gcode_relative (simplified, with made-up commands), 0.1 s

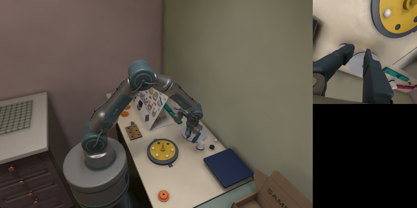R 568 78 100, 2 18 -98, -58 80 14, 29. Base. Camera 225 -744 1022, 13 78 -61, 99 -16 0

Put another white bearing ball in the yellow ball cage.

G91 G1 X23.4 Y5.1 Z1.1 A1.0 B-0.9 C-1.6 S29.0
